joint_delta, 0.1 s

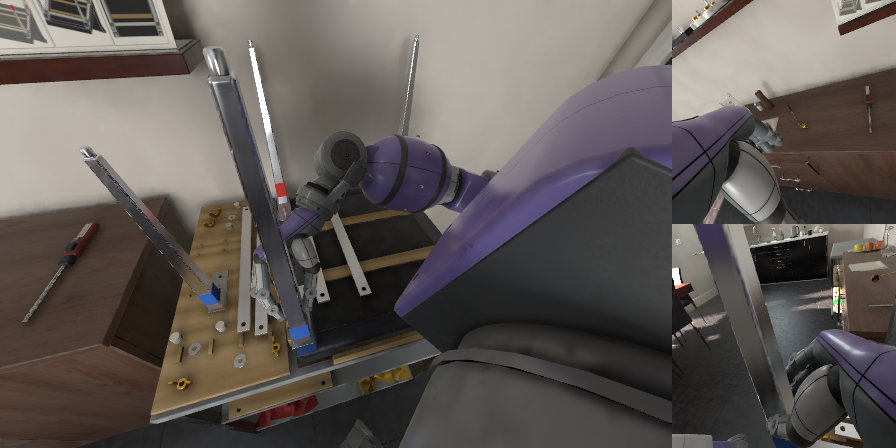R joints 41 65 -11 133 114 -73 5, 291 -131 216, -55 39 -74, 58 81 -1, 20, tips 15 29 124, 24 64 125, 5 64 125, -10 43 56. L joints 28 125 36 76 118 -89 8, 435 407 580, 0 0 -100, -100 0 0, 96, tips 15 12 123, 21 -106 124, 4 -106 125, -13 -107 122. Torso joints 382. Base. Head -50 45. Camera 154 -62 521, 45 -54 -71, -77 -64 0

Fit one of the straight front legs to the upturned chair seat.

R490504505499502502493485t505531487i498483494m501485494r500500500 B500500500
